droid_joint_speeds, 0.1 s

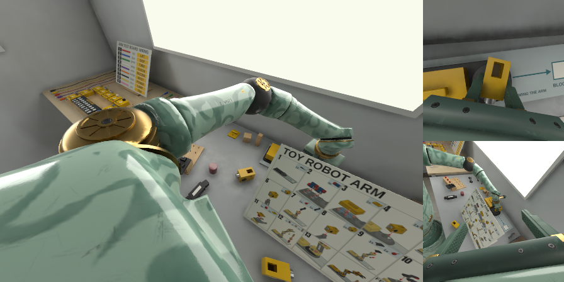R joints 106 58 -45 92 -86 106 -87, 480 -233 557, 22 82 -53, 91 3 42, 110. L joints 98 19 -114 63 -119 62 44, 683 162 75, 37 4 -93, 11 -99 0, 38. Torso joints 255. Base. Head 62 47. Camera 140 70 569, 33 60 -73, 88 -48 0

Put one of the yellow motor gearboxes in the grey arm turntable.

[0.00, 0.00, 0.00, 0.01, 0.00, 0.00, 0.00, 0.00, -0.08, -0.03, 0.00, -0.07, -0.02, -0.06, 0.02, 0.75, 0.000, 0.000, 0.000, 0.00, 0.00, 0.00]
